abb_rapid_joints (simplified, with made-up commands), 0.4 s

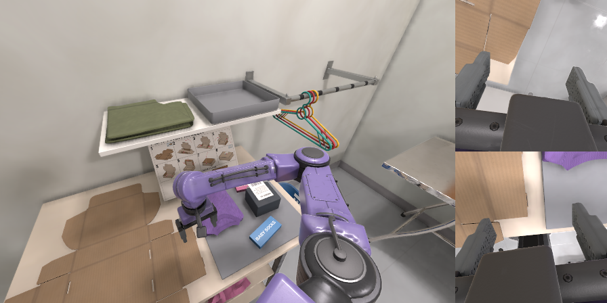R joints 80 65 94 127 -62 -107 110, 400 -217 935, 0 0 -100, -25 -97 0, 94. L joints 72 73 102 128 -62 -109 -11, 399 262 935, 0 0 -100, -99 17 0, 94. Torso joints 763. Base. Head -45 37. Camera 111 -61 1494, 56 -57 -60, -71 -71 0
T_ROB_R: MoveAbsJ [80.0,65.5,94.0,127.0,-61.9,-107.4,110.4], v10, fine, tool0;
T_ROB_R: g_MoveTo 94.0;
T_ROB_L: MoveAbsJ [72.3,73.1,102.3,127.5,-61.9,-108.5,-11.2], v10, fine, tool0;
T_ROB_L: g_MoveTo 94.0;
Set_torso [763.4];
Set_base [0.0,0.0,0.0];
Set_head [-45.0,37.0];

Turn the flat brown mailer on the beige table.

T_ROB_R: MoveAbsJ [80.0,65.9,94.1,127.2,-61.9,-107.3,110.2], v150, fine, tool0;
T_ROB_L: MoveAbsJ [72.4,72.9,102.3,127.5,-61.8,-108.7,-10.9], v150, fine, tool0;
Set_base [3.6,0.2,6.8];
